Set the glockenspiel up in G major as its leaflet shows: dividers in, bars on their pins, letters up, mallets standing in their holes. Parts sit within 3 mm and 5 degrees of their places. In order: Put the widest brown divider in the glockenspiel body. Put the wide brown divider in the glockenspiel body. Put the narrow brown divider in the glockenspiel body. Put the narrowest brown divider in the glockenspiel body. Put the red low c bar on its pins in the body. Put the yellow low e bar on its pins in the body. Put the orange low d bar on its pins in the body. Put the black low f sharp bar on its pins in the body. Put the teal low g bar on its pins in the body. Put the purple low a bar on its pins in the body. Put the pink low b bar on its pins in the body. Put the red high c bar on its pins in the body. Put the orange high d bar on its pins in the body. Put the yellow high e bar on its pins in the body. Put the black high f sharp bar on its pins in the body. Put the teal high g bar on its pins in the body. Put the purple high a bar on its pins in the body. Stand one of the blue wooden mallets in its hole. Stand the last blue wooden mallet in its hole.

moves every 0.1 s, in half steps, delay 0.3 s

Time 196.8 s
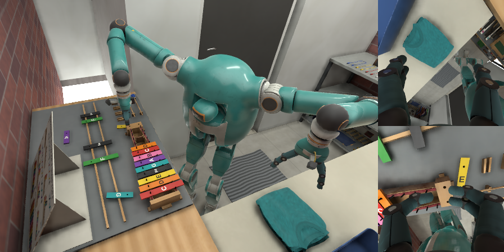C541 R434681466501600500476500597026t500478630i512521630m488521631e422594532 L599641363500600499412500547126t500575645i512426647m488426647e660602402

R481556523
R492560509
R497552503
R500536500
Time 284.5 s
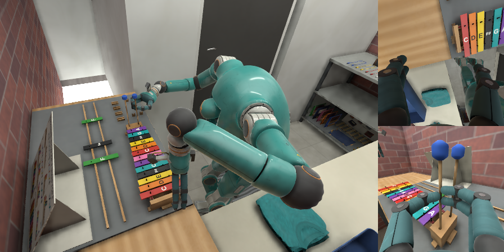C541 R447668472458500409409500542000t500490631i512508632m488507632e529681570 L501641350499600500489500599126t500575645i512426647m488426647e568601321

R505496496m500496498
R505494496
R505492496t500506496
hold
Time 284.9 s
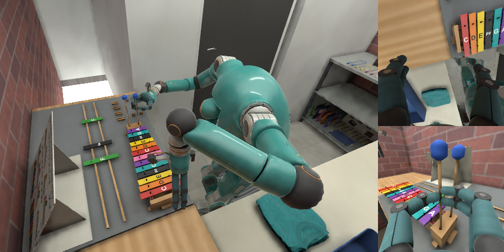C541 R447668472458500409409500542000t500490630i512507631m488507630e529681570 L501641350499600500489500599126t500575645i512426647m488426647e568601321

hold
hold
hold
hold
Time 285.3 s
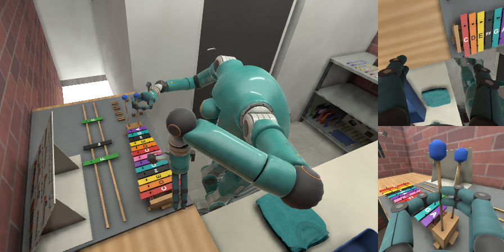C541 R448666471458500409409500542000t500490630i512507631m488507631e529680571 L501641350499600500489500599126t500575645i512426647m488426647e568601321

hold
R500500500498500501500
R500502500
R498504501498500501500
R498502501496500499500
R500502500
R500506500
R500508500
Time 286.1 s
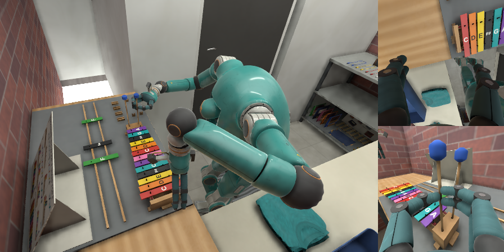C541 R448667471458499409409500542000t500490630i512507631m488507631e529681570 L501641350499600500489500599126t500575645i512426647m488426647e568601321

R500506500
hold
hold
R500504500
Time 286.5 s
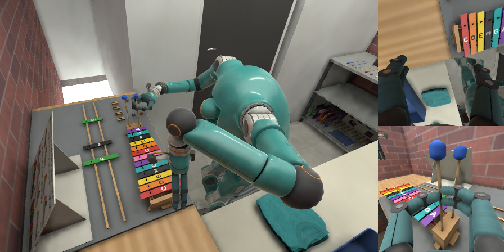C541 R448668471458498409409501542000t500490630i512507631m488507631e530683569 L501641350499600500489500599126t500575645i512426647m488426647e568601321

Rt500505497i500497497m500496498
R500506500t500502499i500499499m500499499
R500508500t500499500i500501500m500501500
Rt500497500i500502500m500502500
R499504498t500496500i500504500m500504500
Rt500493500i500509500m500508500
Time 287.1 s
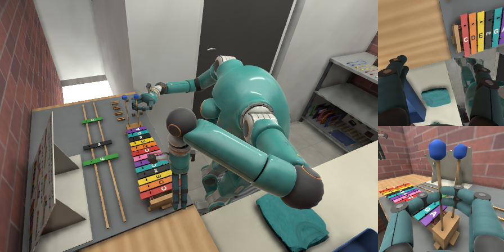C541 R448668471458498409409501542000t500490630i512507631m488507631e531683569 L501641350499600500489500599126t500575645i512426647m488426647e568601321

R501500502i500507500
R503498510
R509498516
R517498533
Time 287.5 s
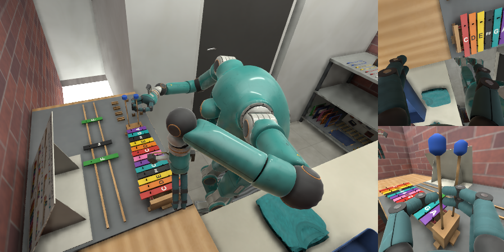C541 R448669471458498409409501542008t500486630i512511631m488511631e531684568 L501641350499600500489500599126t500575645i512426647m488426647e568601321

R521498548
R525498553
R524498549t500501500
R518498537
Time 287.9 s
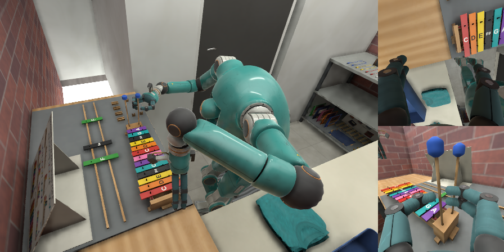C541 R450669475458498409409501542016t500482630i512516631m488515631e535684570 L501641350499600500489500599126t500575645i512426647m488426647e568601321

R511500524
R505500511
hold
hold
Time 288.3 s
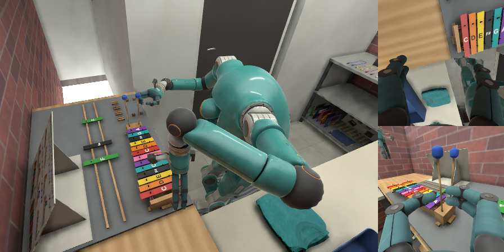C541 R454669485458498409409501542016t500483630i512516631m488516631e544683574 L501641350499600500489500599126t500575645i512426647m488426647e568601321

hold
R496500493
R491498484502500501500
R485498469
R482498457
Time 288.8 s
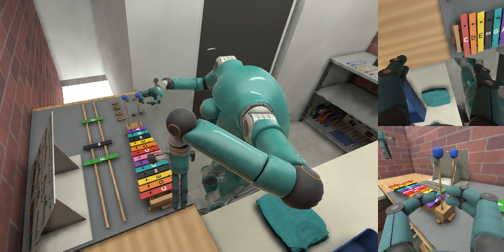C541 R455669487458498409409501542015t500483630i512516631m488516631e545683574 L501641350499600500489500599126t500575645i512426647m488426647e568601321

R482498455502500499500
R483498459
R485498467
R489498474
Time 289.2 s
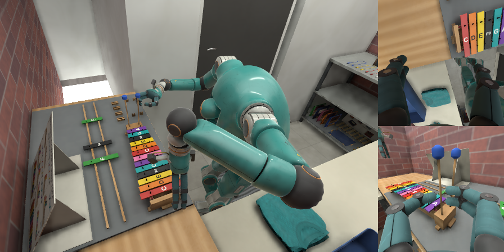C541 R452668480458498409409500542015t500483630i512516631m488516631e539683572 L501641350499600500489500599126t500575645i512426647m488426647e568601321

R493498483
R495500491
R496500495
R499500498
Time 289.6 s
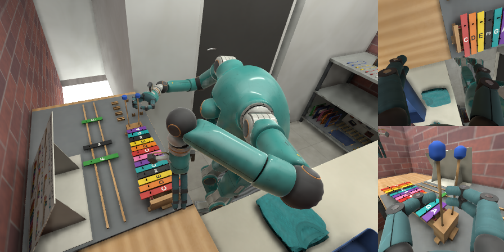C541 R449668473458499409409500542015t500483630i512516631m488516631e532682570 L501641350499600500489500599126t500575645i512426647m488426647e568601321

hold
Rt500504500i500496500m500496500
Rt500505500i500495500m500495500
Ri500495500m500495500
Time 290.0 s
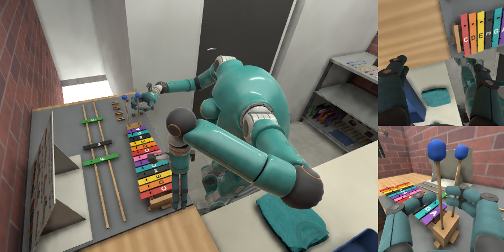C541 R448668471458499409409500542015t500483630i512516631m488516631e530682570 L501641350499600500489500599126t500575645i512426647m488426647e568601321

Rt500504500i500495500m500495500
Rt500504500i500495500m500495500
Ri500495500m500495500
Rt500499499i500499499m500499499
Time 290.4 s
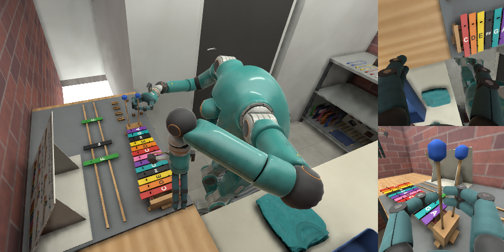C541 R448668471458499409409500542006t500488630i512511631m488511631e531682570 L501641350499600500489500599126t500575645i512426647m488426647e568601321

Rt500501497i500498498m500498498
Rt500504496i500497497m500497497
Rt500506496
Rt500505498i500496498m500496498
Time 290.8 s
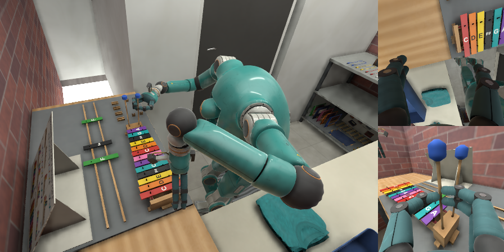C541 R448668471458499409409500542003t500489630i512508631m488508631e531682570 L501641350499600500489500599126t500575645i512426647m488426647e568601321

R498498499
R497494497
R497492497t500505497
R497494497
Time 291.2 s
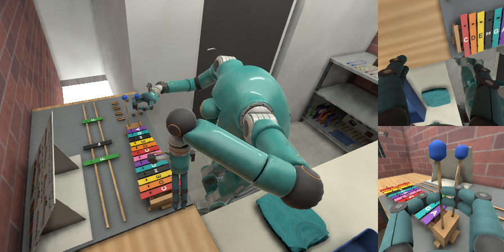C541 R448668471458499409409500542000t500490629i512508630m488508630e531682570 L501641350499600500489500599126t500575645i512426647m488426647e568601321

hold
R499498498
hold
hold
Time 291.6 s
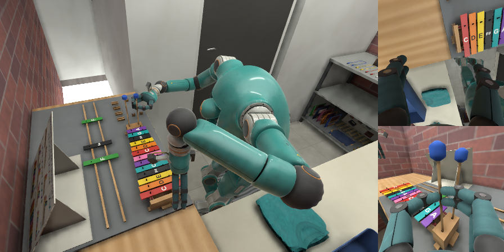C541 R448666471458499409409500542000t500490629i512507630m488507630e529681570 L501641350499600500489500599126t500575645i512426647m488426647e568601321

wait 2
R501500502
R501502502498500501500
R501502502494500502500
R501502502494502502500
R501504502496502501500
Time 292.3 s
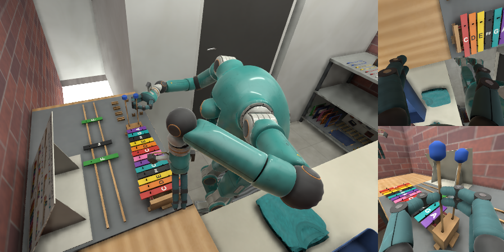C541 R448666471458499409409500542000t500490629i512507630m488507630e529681570 L501641350499600500489500599126t500575645i512426647m488426647e568601321

R501504502
R499506502498500501500
R498506501
hold
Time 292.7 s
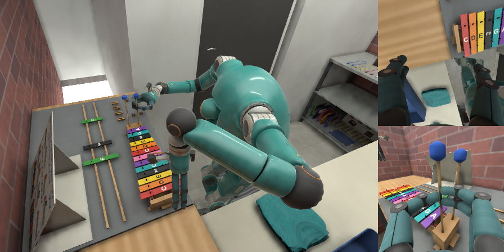C541 R448667471457496410409500543000t500490629i512507630m488507630e531684568 L501641350499600500489500599126t500575645i512426647m488426647e568601321

hold
Rt500506496i500497499
hold
Ri500499500m500494497
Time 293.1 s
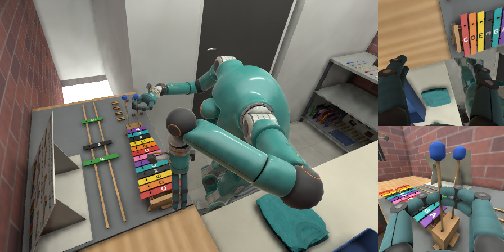C541 R448668471457495410410501543000t500490629i512506629m488507630e532685567 L501641350499600500489500599126t500575645i512426647m488426647e568601321

R500502500t500502500i500498500
R500504500t500501500i500499500m500499500
R500504500t500496502i500505501m500504501
R501504502t500490503i500510502m500510502
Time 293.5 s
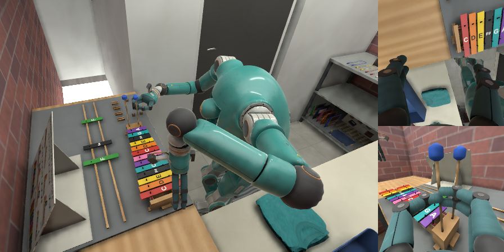C541 R448668471457495410409501543000t500494626i512504628m488505629e532685567 L501641350499600500489500599126t500575645i512426647m488426647e568601321

R501504502t500489503i500512502m500511502
R500504500t500492501m500509501
Rt500496500
R501500504
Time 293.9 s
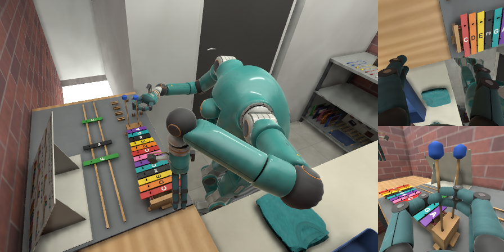C541 R448669471458495410409501543000t500491628i512507629m488507630e533686566 L501641350499600500489500599126t500575645i512426647m488426647e568601321

R505500511
R513500525
R519498540
R524498550
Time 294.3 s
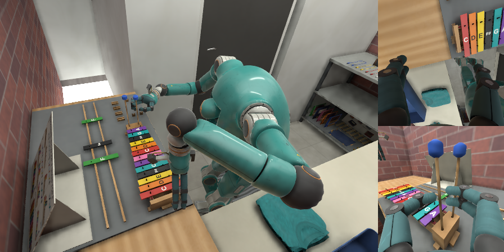C541 R448669472458495410409501542016t500483629i512516631m488516631e533686566 L501641350499600500489500599126t500575645i512426647m488426647e568601321

R525500553
R523500546500498500500
R514498529
R506498515
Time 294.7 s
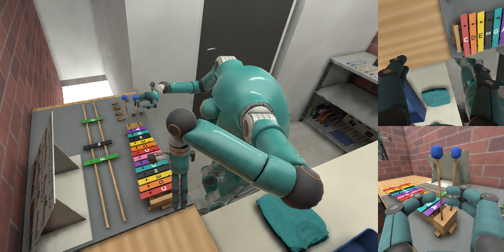C541 R452669480457495410410501543016t500483629i512516631m488516631e540686570 L501641350499600500489500599126t500575645i512426647m488426647e568601321

R502500506
hold
hold
R498496492
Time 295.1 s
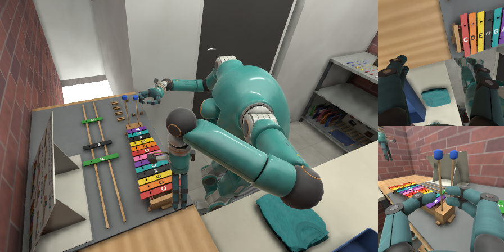C541 R455668487458495409409501542016t500483629i512516631m488516631e546685572 L501641350499600500489500599126t500575645i512426647m488426647e568601321

R493492483502500499500
R489486474504500499500
R485482467504500499500
R485480461504500499500e454472513
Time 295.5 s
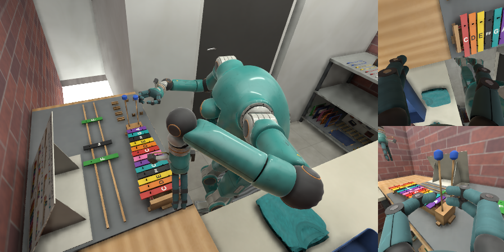C541 R455668486458495409409501542016t500483629i512516631m488516631e545685572 L501641350499600500489500599126t500575645i512426647m488426647e568601321

R485480461504502499500
R487484466504502499500
R488490472
R487494475
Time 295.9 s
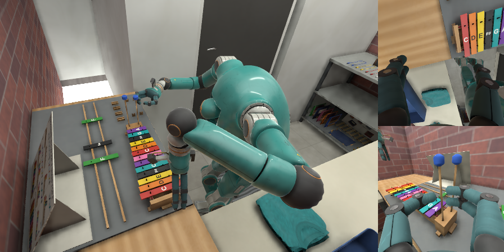C541 R452664478458498409409500542016t500483629i512516631m488516631e537681574 L501641350499600500489500599126t500575645i512426647m488426647e568601321

R487498476
R490500478
R490500478
R490500478
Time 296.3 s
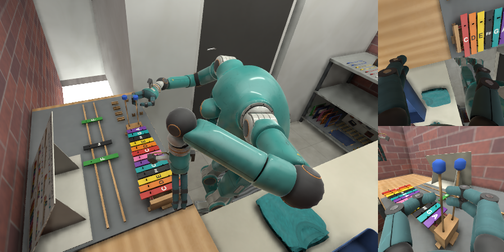C541 R449662472458500409409500542016t500483629i512516631m488516631e529677574 L501641350499600500489500599126t500575645i512426647m488426647e568601321

R490500478
R491500484
R495500491
R499500496
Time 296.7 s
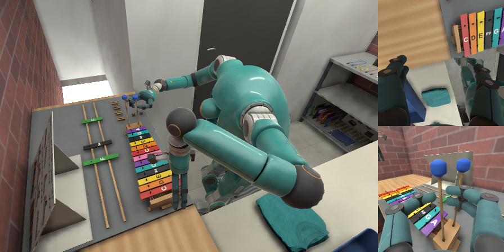C541 R446662467457500410410500543016t500483629i512516631m488516631e524676572 L501641350499600500489500599126t500575645i512426647m488426647e568601321

R499500498
hold
Rt500505500i500495500m500496500
Rt500506500m500495500
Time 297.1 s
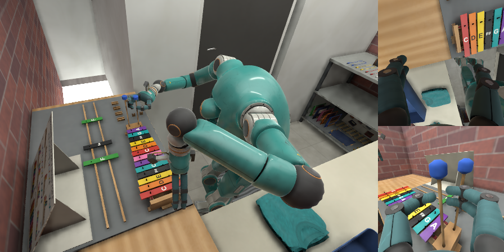C541 R446662465457500410410500543016t500483629i512516631m488516631e522676571 L501641350499600500489500599126t500575645i512426647m488426647e568601321

Ri500495500m500495500
Rt500504500i500494500m500495500
Rt500503500i500495500m500495500
Rt500503500i500494500m500495500
Rt500503500i500495500m500495500
